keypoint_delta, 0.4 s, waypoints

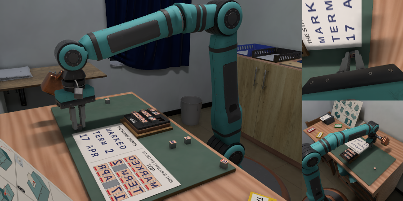R -235 371 751, 0 100 0, -80 0 -60, 15. Camera 404, 0 36 93, 100 0 0

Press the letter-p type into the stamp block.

R524456502489501492513501510
